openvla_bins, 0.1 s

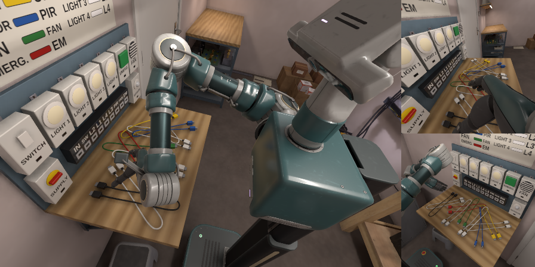R -234 105 582, -79 32 51, 19 -67 71, 96, tips 15 -12 123, 21 106 124, 4 106 125, -13 107 122, -28 104 102. Base. Camera 738, 15 -69 -71

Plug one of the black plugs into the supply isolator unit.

127 133 132 128 128 128 255 128 128 128 128 128 128 128 128 128 128 128 128 128 128 128 128 128 128
